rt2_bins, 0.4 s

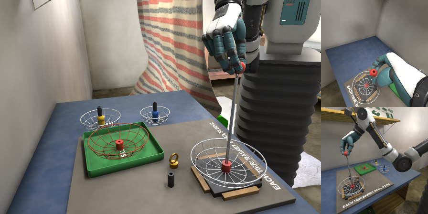R 619 -194 1176, 14 36 -92, 91 -42 -3, 20, tips 14 30 125, 24 64 125, 6 66 125, -10 43 56, -22 42 51. Base. Camera 1127 -207 1290, -87 -29 -40, -31 95 -2

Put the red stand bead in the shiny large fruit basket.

0 128 128 113 128 128 128 240 128 128 128 128 128 128 128 128 128 128 128 128 128 128 128 128 128 128
